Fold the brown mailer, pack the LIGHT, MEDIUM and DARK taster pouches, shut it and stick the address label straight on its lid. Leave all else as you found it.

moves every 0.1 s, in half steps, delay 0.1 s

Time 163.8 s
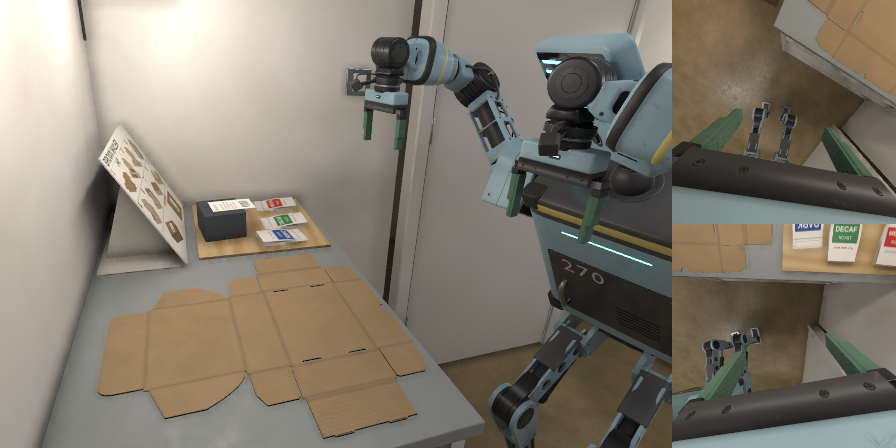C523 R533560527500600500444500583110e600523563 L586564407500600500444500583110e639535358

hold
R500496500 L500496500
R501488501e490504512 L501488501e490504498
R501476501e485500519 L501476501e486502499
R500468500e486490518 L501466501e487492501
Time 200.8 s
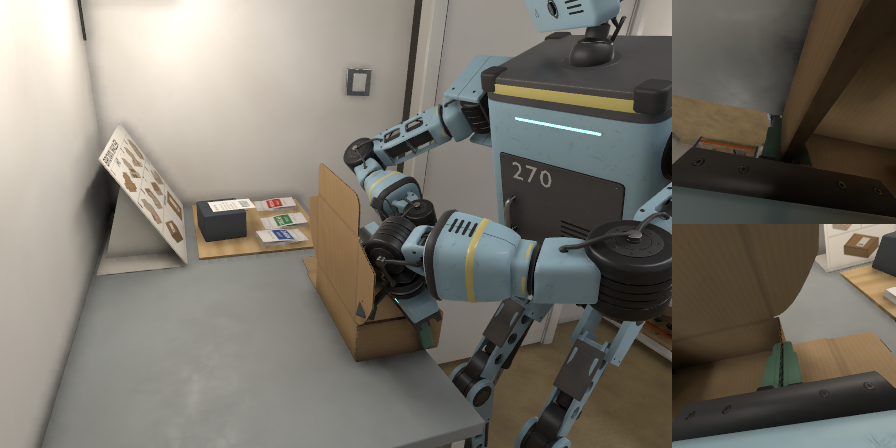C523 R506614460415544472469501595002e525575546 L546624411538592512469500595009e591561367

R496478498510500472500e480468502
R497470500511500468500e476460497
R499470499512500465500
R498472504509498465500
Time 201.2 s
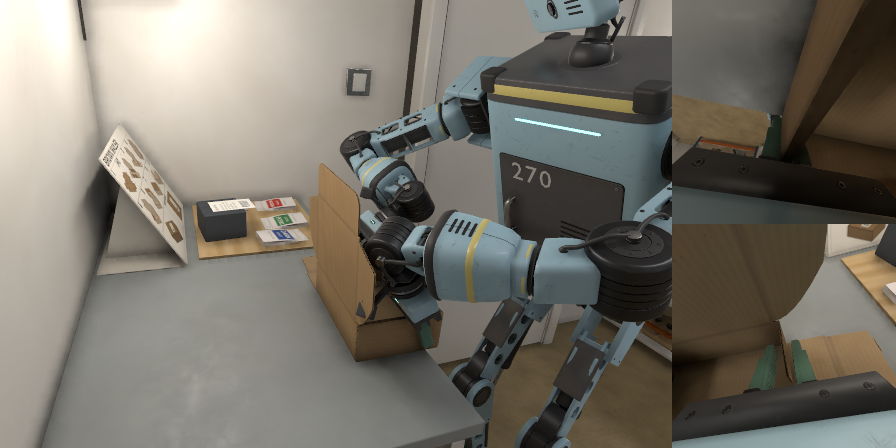C523 R506610460426562476469500595022e522569546 L546624411538592512469500595009e591562367

R490480534502494466500
R483490567492492467500
R490504585487490468500
R505514585486488470478
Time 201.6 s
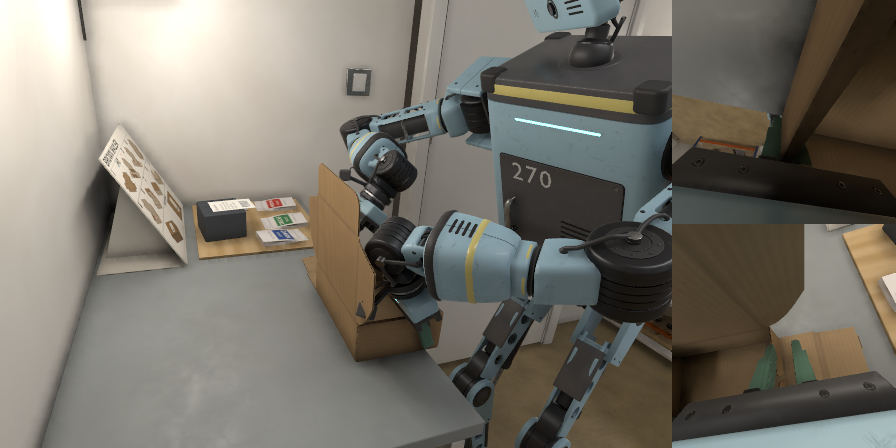C523 R504606467444579474466507594022e523559558 L546623411538592513469500595009e591562367

R517524582486488470500
R526530579486488470500
R528532578484490468500
R529532576484490468500
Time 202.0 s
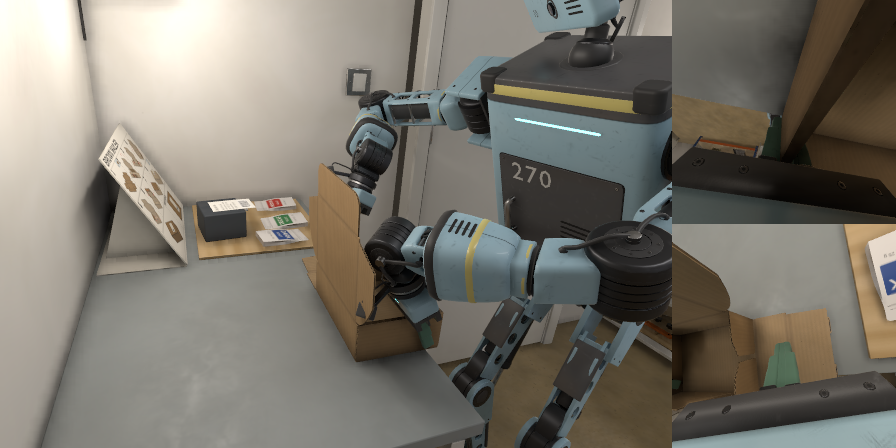C523 R507610485466586462461524589000e536543580 L546623411538592512469500595009e591562367

R528530572487488471500
R525528566487490474500
R524534562488492475500
R526546561490492480500
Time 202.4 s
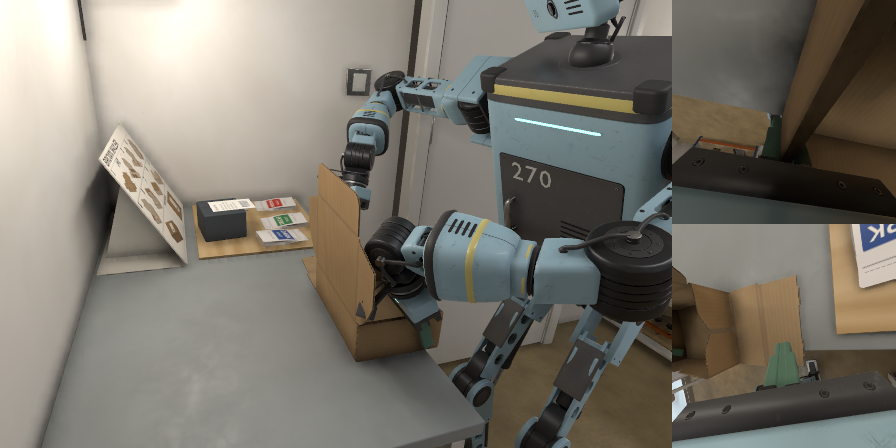C523 R513616501488586451461541583000e547531589 L546623411538592512469500595009e591562367

R522564542494494487500
R515578519
R510560505500498497500
R504526502
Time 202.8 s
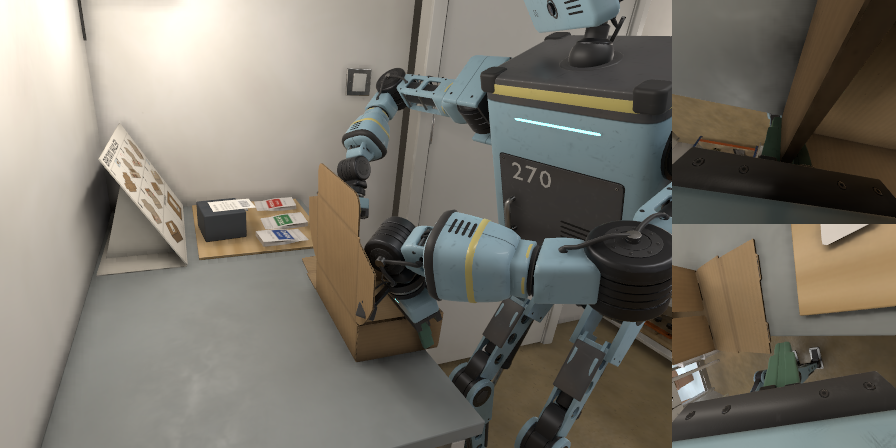C523 R517629510498585447463549579000e548532590 L546623411538592512469500595009e591562367

hold
hold
hold
hold
R499500499
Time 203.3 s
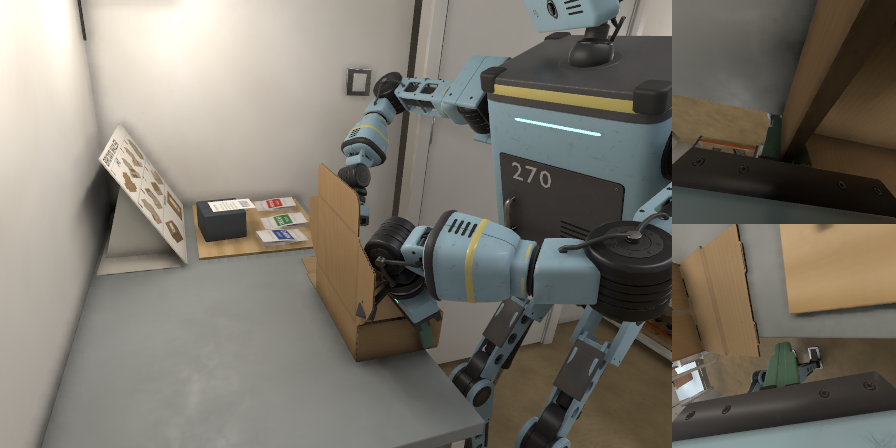C523 R518633510499585447463549579000e547533589 L546623411538592512469500595009e591562367

hold
R497500500
R497500500
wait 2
R507502478
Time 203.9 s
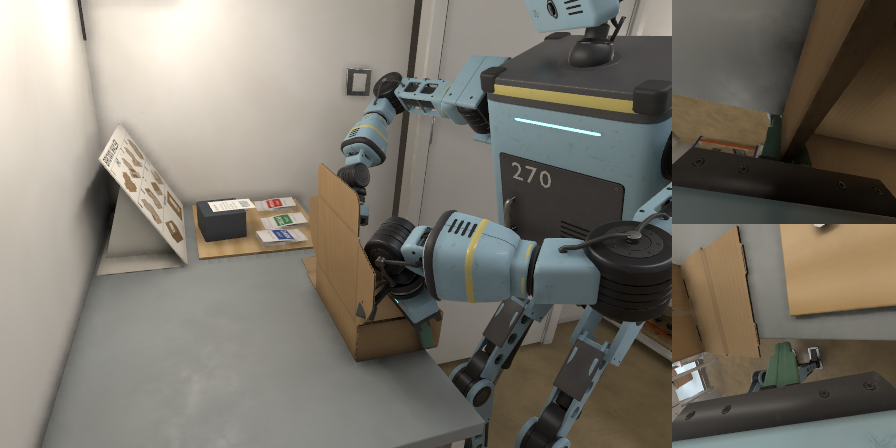C523 R517632510499585447463549579000e547533589 L546623411538592512469500595009e591562367

R516500458
R515472460499500496500
R508442471499500493500
R507436475502500493500 L501508501
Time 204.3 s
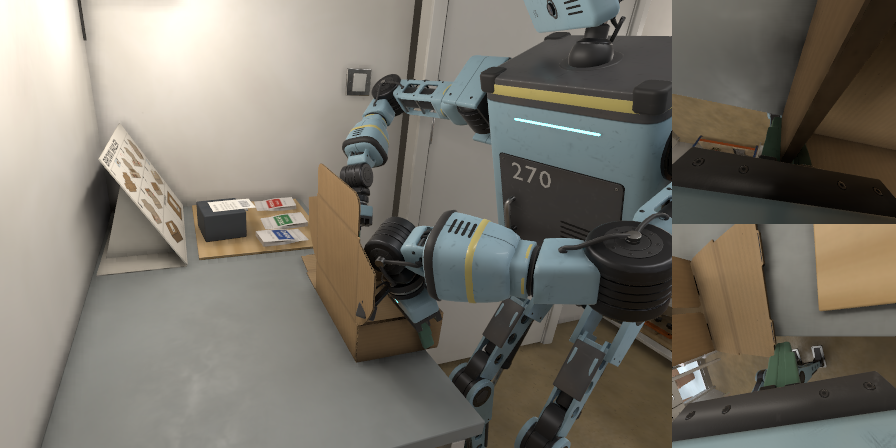C523 R520628504500585447464550579000e546535588 L546623411538592512468500595009e591562367

R505442473503500494500
R504448475504500496500
R504446475506500495518
R505436463512500492500
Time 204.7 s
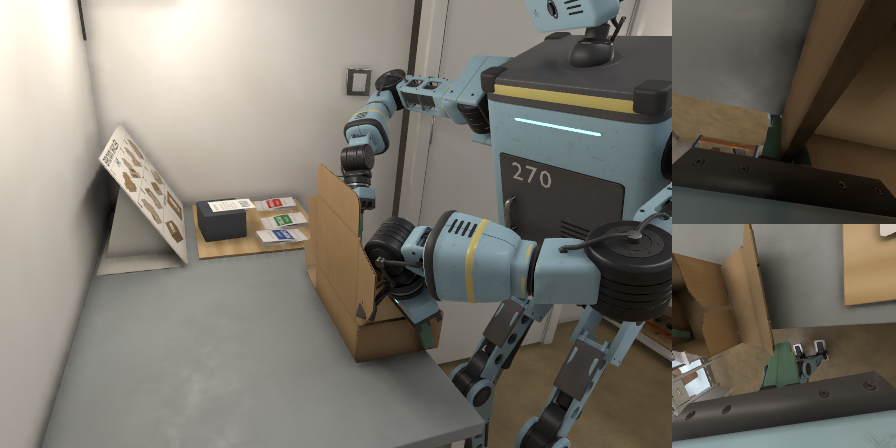C523 R521616500503586450466548581000e547531589 L546623411538591512468501595009e591562367

R507430451519500491535
R510436440525500488500
R514446433527502489525e424554434
R518460424527500489500
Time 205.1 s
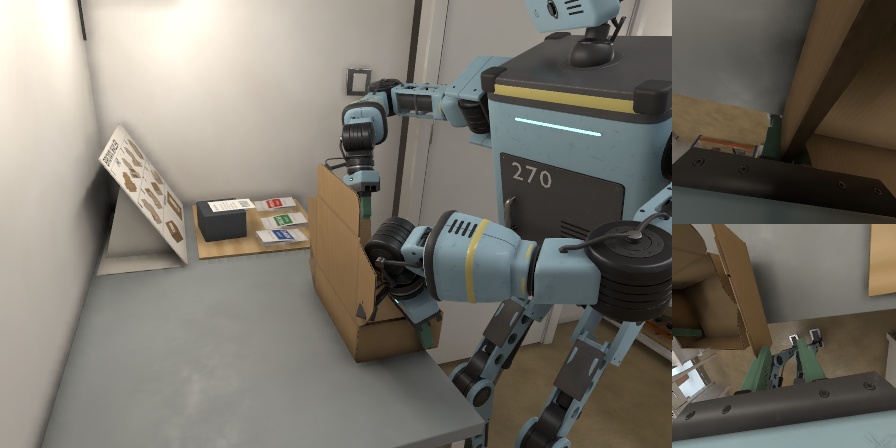C523 R523602489509592463470538587043e541536585 L546623411538591512468501595009e591562367

R519474420529498490514
R519496429532498487500
R516510440533498486508
R515520451530496486500
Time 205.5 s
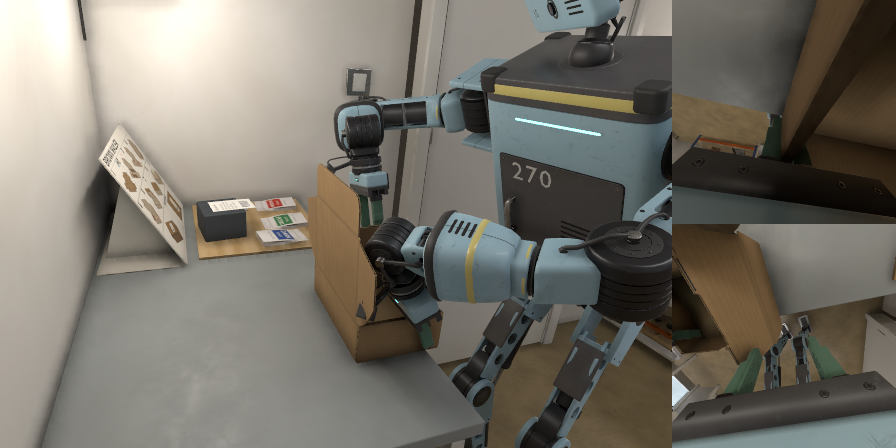C523 R527598474517597485471520594071e523548563 L546623411538591513468500595009e591562367

R510526458528496486500
R509532465526494484500
R507536472525494483500
R505542482518496481500
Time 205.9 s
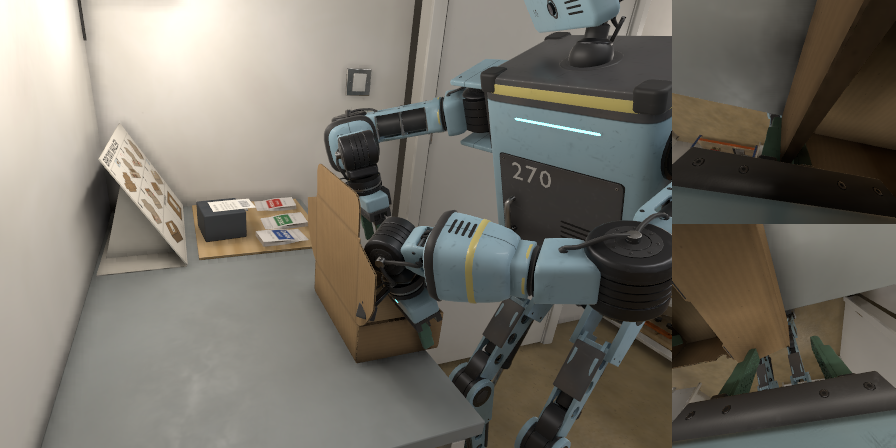C523 R529604466528596506469503595072e514555542 L546623411538591512468501595009e591562367

R502548493509500481486
R500554500502500487500
R499558501500500494479
R499564501e506518497
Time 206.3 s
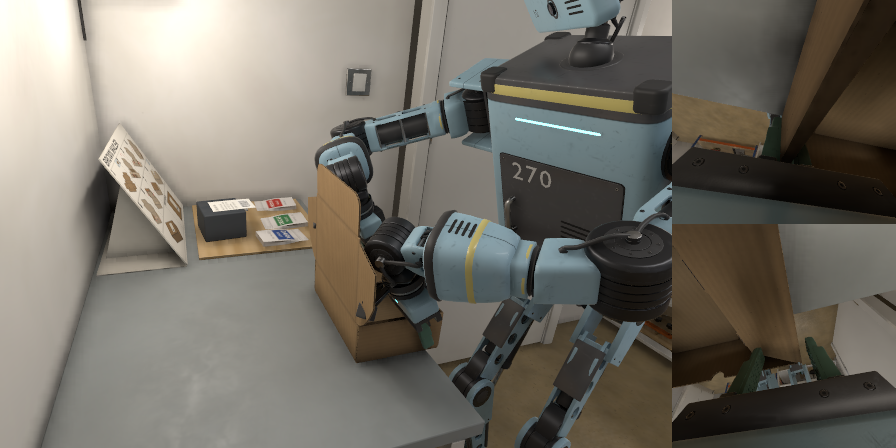C523 R530614464539591512468501595051e514560534 L546623411538591513468500595009e591562367

R500564503501500501480
R498540507
R497514511499500501466
R495506515
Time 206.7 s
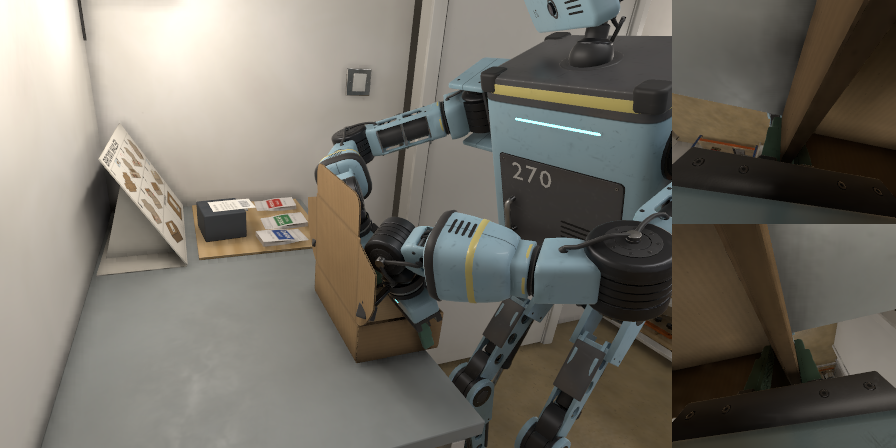C523 R530623465539591512469501595028e516563534 L546623411538591512468500595009e591562367

R495504518
hold
hold
hold
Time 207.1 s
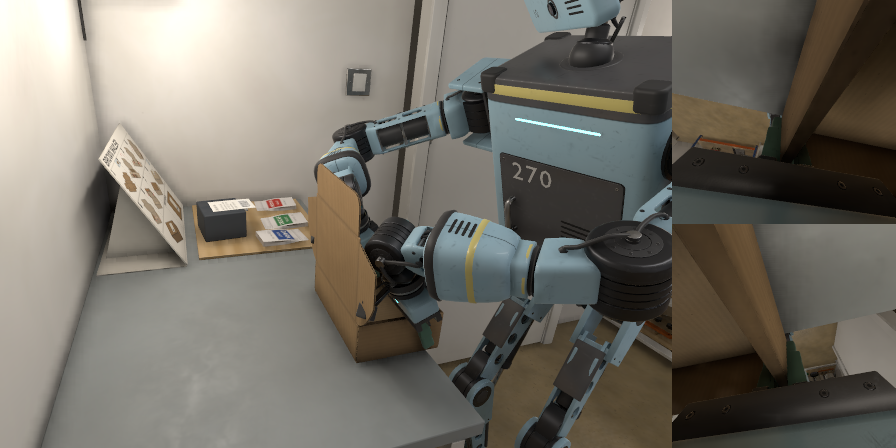C523 R529622467539592512469501595009e516563537 L546623411539591512468500595009e591562367

R500518500
R500530500
R500540500
R500546500
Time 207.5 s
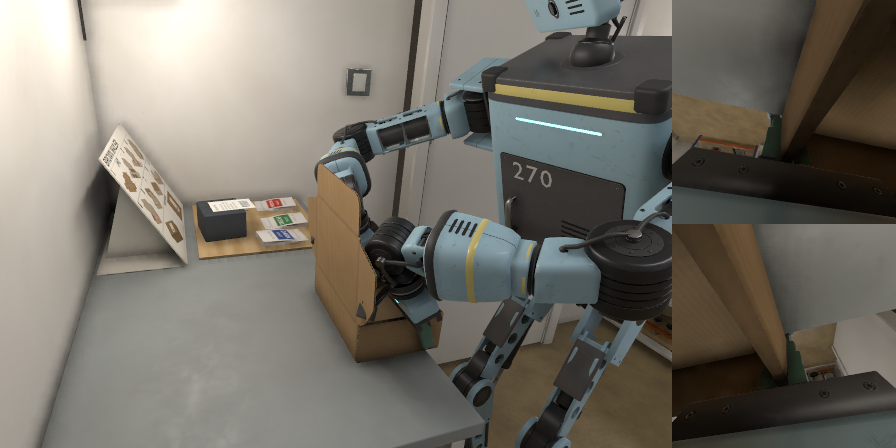C523 R529623467538592512469501595009e516563537 L546623411538591512468500595009e591562367

hold
hold
R503518500
R503508500
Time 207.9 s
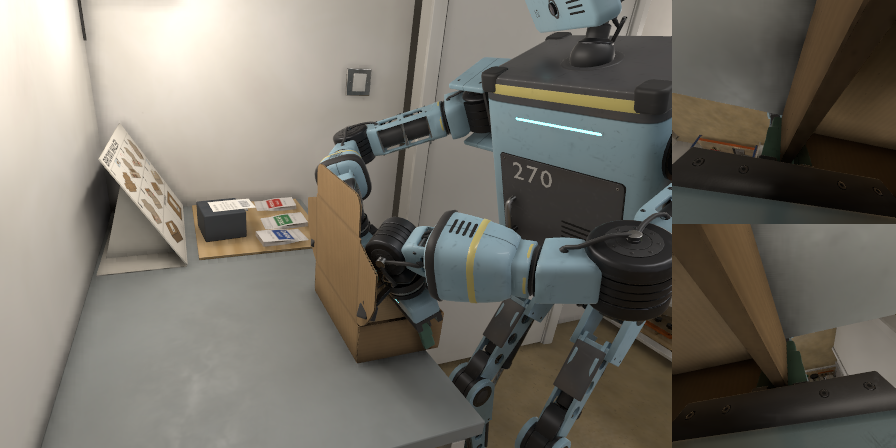C523 R529625467537592512468500595009e516564536 L546623411538591513468500595009e591562367

R503506500
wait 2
R504504499 L501508501
R507504496 L506508500 B501499498
R513506494502498496500 L513508496500500500500 B503497497
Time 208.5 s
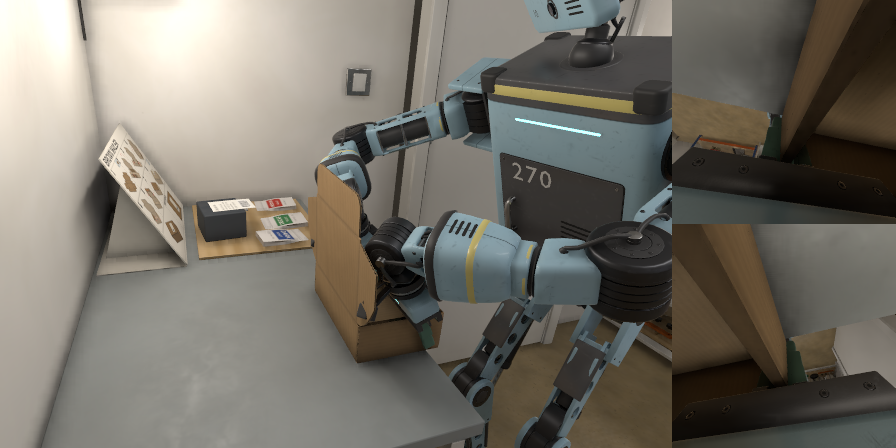C523 R529625467537592512469500595009e516564537 L546623411539591513468500595009e592562367

R516506491 L519508494500498500500 B505496495
R520506487502496496500 L524508491 B507495493
R525506486 L529508490500498500500 B508494492
R528506483502496496500 L533508486500498500500e526500469 B509493491
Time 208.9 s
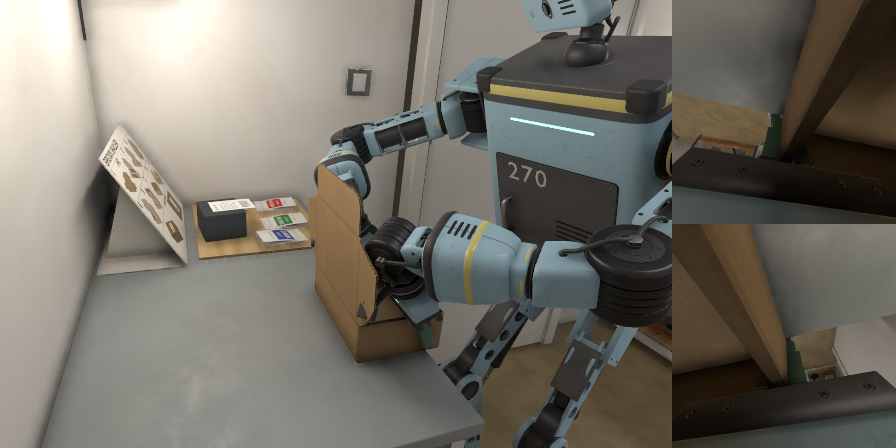C523 R529625467537592512469500595009e515564537 L546623411539591512468501595009e590562364

R531506480502494496500 L538508485501496501500 B510492490
R534506477 L540508482500496500500 B511491488
R535506476501494499500 L543508482500496500500 B512491488
R535506476501494499500 L545508481500496500500 B512491487
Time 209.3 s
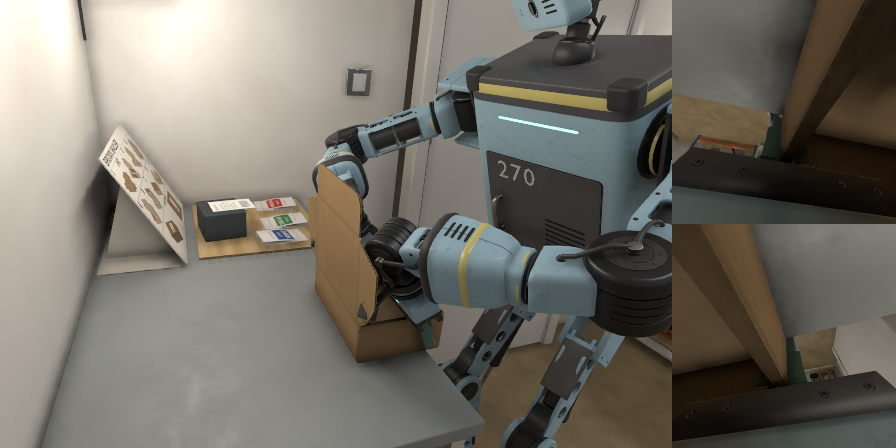C523 R529625467538592512469500595009e511566537 L546624411538591513468500595009e587562359

R537506475501494499500 L545508481500496500500 B512490487
R537506475501494499500 L546508479500496500500 B512490487
R537506475501494499500 L545508481500496500500 B512490488
R535506476501494499500 L543508482 B512491488
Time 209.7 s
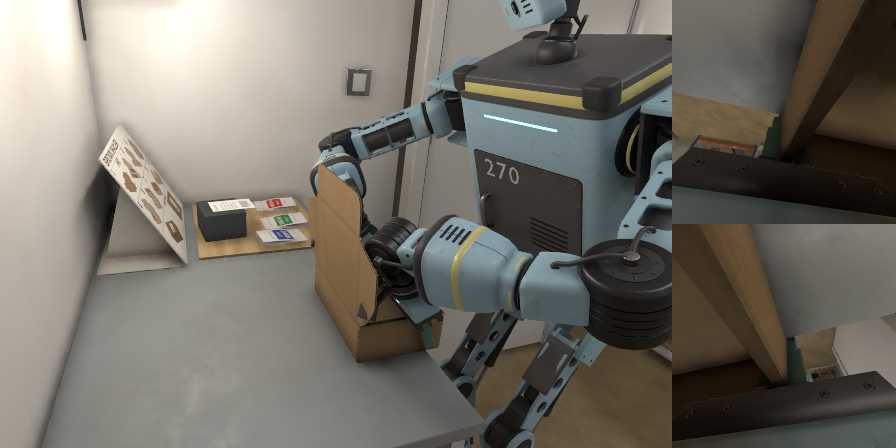C523 R529624467538592512469500595009e507568537 L546624411538592513468500595009e584563355

R534506477501494499500e498506472 L540508482500498500500 B511491488
R529506479501494499500 L536508483501498499500 B510492489
R526506481 L533508486501498499500 B509493491
R523506484501496499500 L529508487501498499500 B508494492
